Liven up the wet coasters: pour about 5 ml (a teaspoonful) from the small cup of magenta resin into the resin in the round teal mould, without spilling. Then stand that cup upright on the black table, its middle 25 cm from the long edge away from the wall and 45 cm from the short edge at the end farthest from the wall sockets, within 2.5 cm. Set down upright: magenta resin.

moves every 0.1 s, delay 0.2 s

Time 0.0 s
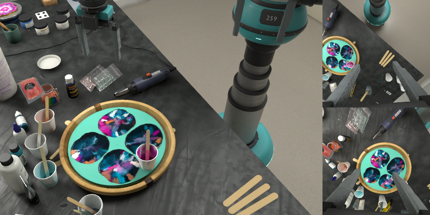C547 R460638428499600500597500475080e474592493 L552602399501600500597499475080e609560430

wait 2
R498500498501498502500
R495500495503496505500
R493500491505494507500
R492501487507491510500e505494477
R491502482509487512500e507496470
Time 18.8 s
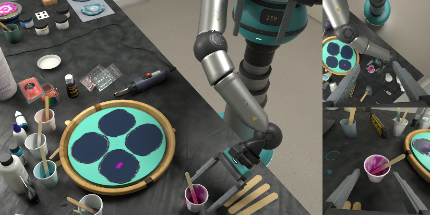C547 R529693357431561460450500587080e531627429 L552602399501600500597499475080e609560430

R515467510
R509477505
R505489502
hold
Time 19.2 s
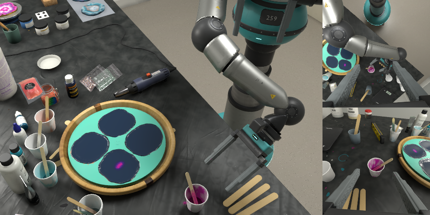C547 R537678362431560460451500587080e530618428 L552602399501600500597499475080e609560430

hold
hold
hold
hold
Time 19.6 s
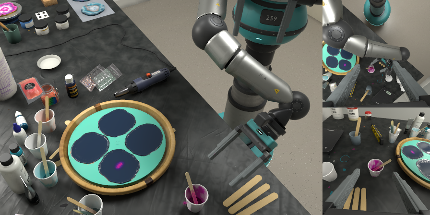C547 R538676363431561461451500587080e531618428 L552602399501600500597499475080e609560430

hold
hold
hold
hold
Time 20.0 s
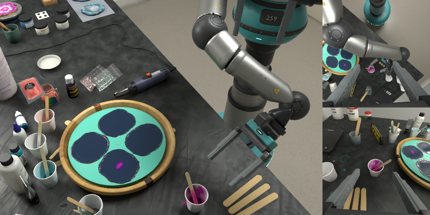C547 R538676363431560461451500587080e531618428 L552602399501600500597499475080e609560430

hold
hold
hold
hold
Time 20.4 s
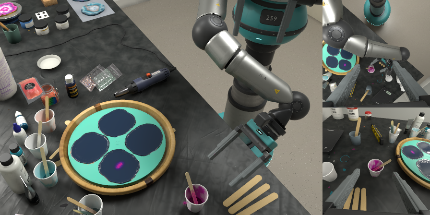C547 R538676363431560461451500587080e531618428 L552602399501600500597499475080e609560430

hold
hold
hold
hold
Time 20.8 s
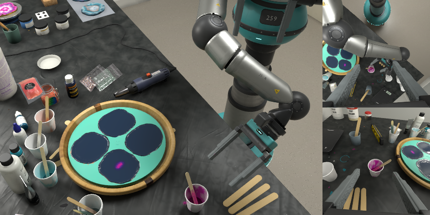C547 R538676363431560461451500587080e531618428 L552602399501600500597499475080e609560430

done
